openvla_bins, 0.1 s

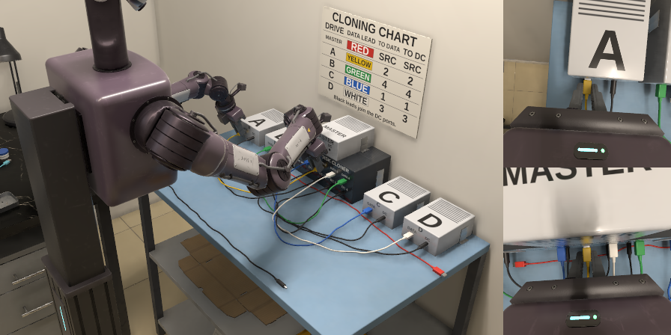R 203 -4 1772, 34 65 68, 60 40 -69, 15. L -43 -133 2077, 34 65 68, 60 40 -69, 15. Base. Camera 995, -1 -86 -52

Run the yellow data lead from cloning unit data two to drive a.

129 128 129 128 128 128 0 129 128 129 128 128 128 0 128 128 128
